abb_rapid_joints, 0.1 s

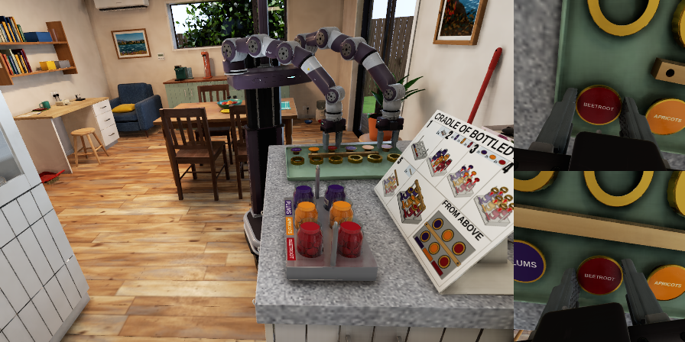R joints -36 85 4 45 0 46 35, 495 127 36, -1 0 -100, 1 -100 0, 49. L joints 17 81 14 39 0 46 -35, 570 347 32, 0 0 -100, -31 -95 0, 49. Torso joints 942. Base. Camera 1524 -465 480, -88 21 -43, 26 96 -6
T_ROB_R: MoveAbsJ [-36.0,85.4,4.1,44.6,0.2,46.3,35.4], vmax, fine, tool0;
T_ROB_R: g_MoveTo 48.7;
T_ROB_L: MoveAbsJ [17.1,81.3,13.6,39.1,-0.2,45.8,-35.1], vmax, fine, tool0;
T_ROB_L: g_MoveTo 48.8;
Set_torso [941.8];
Set_base [0.0,0.0,0.0];

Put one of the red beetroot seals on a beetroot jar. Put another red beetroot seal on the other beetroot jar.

T_ROB_R: MoveAbsJ [-35.9,80.7,5.3,48.4,0.2,46.1,36.4], vmax, fine, tool0;
T_ROB_R: g_MoveTo 44.8;
T_ROB_L: MoveAbsJ [17.0,80.0,14.1,40.0,-0.2,45.6,-35.0], vmax, fine, tool0;
T_ROB_L: g_MoveTo 44.9;
Set_base [0.0,0.2,0.0];
